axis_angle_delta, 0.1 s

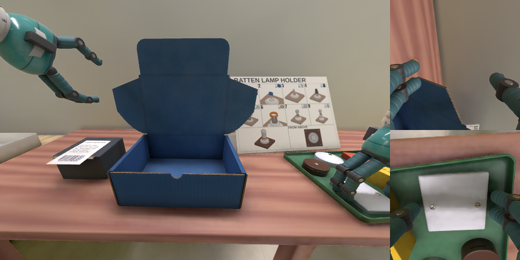R 429 -367 25, 0 0 -100, -2 100 0, 85, tips 0 -52 145, 12 50 147, -12 50 147. L 547 278 250, 87 -15 -48, 47 -8 88, 84, tips 0 51 146, 12 -50 147, -12 -50 147. Base. Head 2 22. Camera 201 3 254, 93 3 -38, 4 -100 0

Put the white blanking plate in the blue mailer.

right position: 0.0 0.0 -0.1; gripper: 8.5; thumb: 0.0 0.0 0.0; index: 0.0 0.0 0.0; middle: 0.0 0.0 0.0
left position: 0.0 0.0 0.0; gripper: 8.4; thumb: 0.0 0.0 0.0; index: 0.0 0.0 0.0; middle: 0.0 0.0 0.0
base: 0.0 0.0 0.0
